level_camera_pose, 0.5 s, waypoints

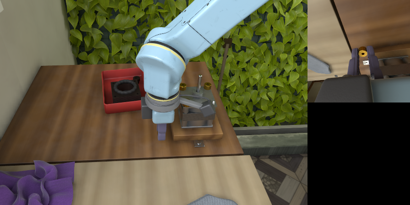R 20 413 398, 0 100 -1, -8 1 100, 16. Camera 463, 0 63 77, 100 -1 0
R505603349500600499492501600016

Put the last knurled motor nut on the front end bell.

R522589349500600500410500543000
